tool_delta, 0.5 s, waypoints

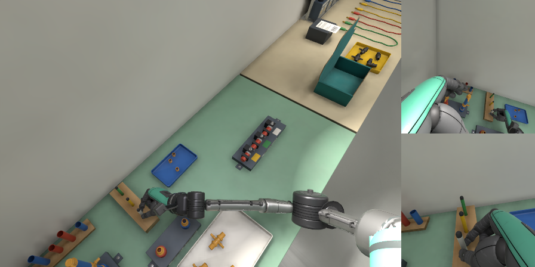R -218 762 219, -62 71 -35, -49 1 87, 0, tips 15 37 124, 16 57 126, 6 44 65, -10 41 58, -21 40 52. L -219 334 -77, 32 68 66, 95 -22 -23, 96, tips 15 12 123, 21 -106 124, 4 -106 125, -13 -107 122, -28 -104 102. Base. Camera 832, -3 82 57, 100 4 0

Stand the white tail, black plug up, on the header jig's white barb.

R495504421490500510500t501509497i502491496m500501497r499501499l500502498 L500500500 B500500500
